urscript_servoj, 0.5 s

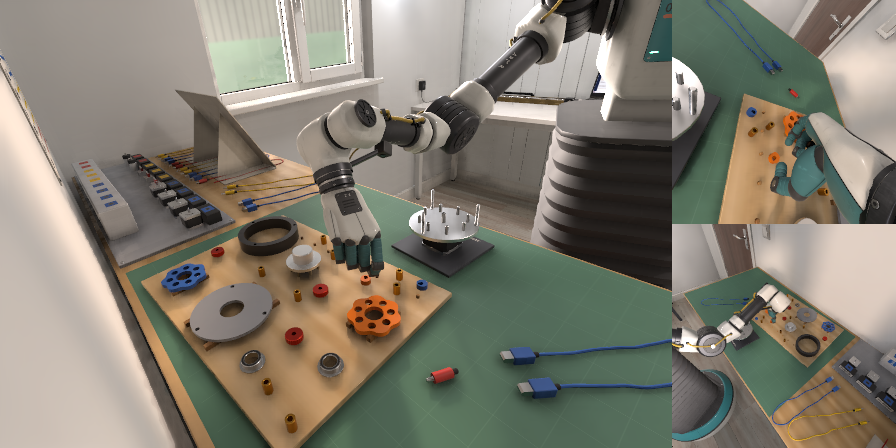R joints 42 33 65 59 -90 -58, 560 -414 40, 0 0 -100, 65 76 0, 16, tips 17 25 106, 17 69 108, 6 43 75, -10 40 66, -22 39 60. Torso joints 353. Base. Camera 981 -197 387, -74 -47 -48, -49 87 -9
servoj([0.7327, 0.5775, 1.1318, 1.0234, -1.5639, -1.0142])
rq_move(214)
set_thumb([0.017, 0.025, 0.106])
set_index([0.017, 0.069, 0.108])
set_middle([0.006, 0.043, 0.075])
set_ring([-0.010, 0.040, 0.066])
set_little([-0.022, 0.039, 0.060])
set_torso([0.353])
set_base([0.000, 0.000, 0.0000])

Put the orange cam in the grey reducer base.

servoj([0.7270, 0.5543, 1.0507, 1.0045, -1.5053, -1.0810])
set_middle([0.006, 0.044, 0.074])
set_ring([-0.010, 0.041, 0.066])
set_base([0.000, 0.000, 0.0007])
